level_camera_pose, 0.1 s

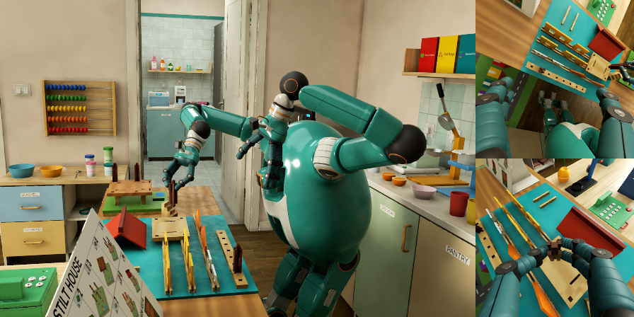R -200 394 1362, -32 71 -63, -89 0 45, 14, tips 0 -16 144, 12 15 146, -12 15 146. L 53 261 1093, -37 92 10, -52 -29 80, 126, tips 0 75 145, 12 -73 147, -12 -73 147. Base. Camera 578, 1 21 98, 100 -3 0
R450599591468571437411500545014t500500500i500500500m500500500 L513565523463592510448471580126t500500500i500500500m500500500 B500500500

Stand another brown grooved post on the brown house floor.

R440598599460571442418501557000t500521490i500484494m500483493 Li500499500m500499500
